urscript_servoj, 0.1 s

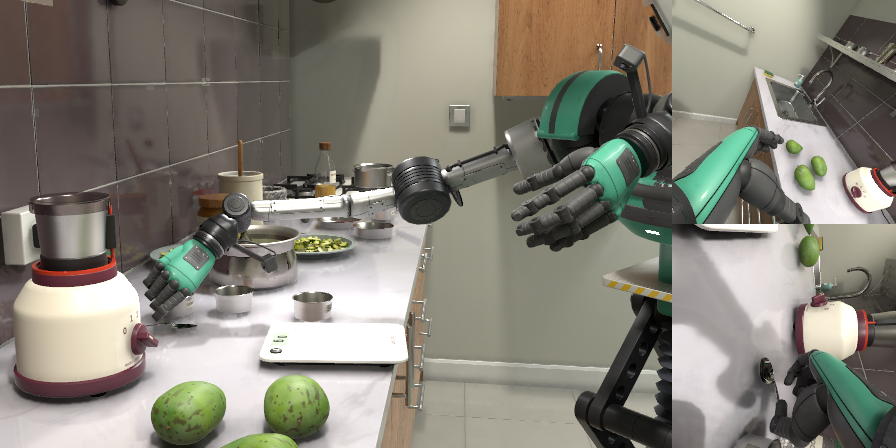R joints 55 44 -17 33 77 -48 -105, 645 -594 924, 46 -45 -76, 68 73 -2, 11, tips 17 28 106, 18 66 108, 6 43 74, -10 40 66, -22 39 60. L joints 52 30 -48 141 13 -100 134, 441 7 1176, 55 -71 -44, -74 -66 15, 96, tips 15 12 123, 21 -106 124, 4 -106 125, -13 -107 122, -28 -104 102. Torso joints 311. Camera 1128 585 1318, -58 -80 -19, -81 59 0
servoj([0.9569, 0.7728, -0.2963, 0.5737, 1.3388, -0.8329, -1.8269]) # right
rq_move(225) # right
set_thumb([0.017, 0.028, 0.106]) # right
set_index([0.018, 0.066, 0.108]) # right
set_middle([0.006, 0.043, 0.074]) # right
set_ring([-0.010, 0.040, 0.066]) # right
set_little([-0.022, 0.039, 0.060]) # right
servoj([0.9029, 0.5223, -0.8438, 2.4568, 0.2276, -1.7371, 2.3419]) # left
rq_move(0) # left
set_thumb([0.015, 0.012, 0.123]) # left
set_index([0.021, -0.106, 0.124]) # left
set_middle([0.004, -0.106, 0.125]) # left
set_ring([-0.013, -0.107, 0.122]) # left
set_little([-0.028, -0.104, 0.102]) # left
set_torso([0.311])

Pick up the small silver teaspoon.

servoj([0.9689, 0.7610, -0.2981, 0.5487, 1.3416, -0.8372, -1.8604]) # right
set_index([0.017, 0.065, 0.107]) # right
set_ring([-0.010, 0.041, 0.066]) # right
